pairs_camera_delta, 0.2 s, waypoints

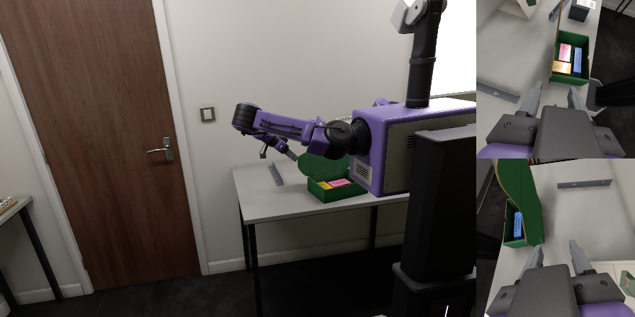R 631 -111 1505, -61 79 10, -27 -32 91, 53. L 260 -12 1344, 74 54 39, 26 31 -92, 52. Base. Camera 695, -10 -93 -35

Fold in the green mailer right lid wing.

R: position x=+1 y=+0 z=+0 rotation rx=+0.0 ry=+0.0 rz=+0.1 | L: position x=-3 y=-4 z=+12 rotation rx=+0.3 ry=-0.2 rz=-0.8 | base forward=+0 left=+0 turn_left=+0.0
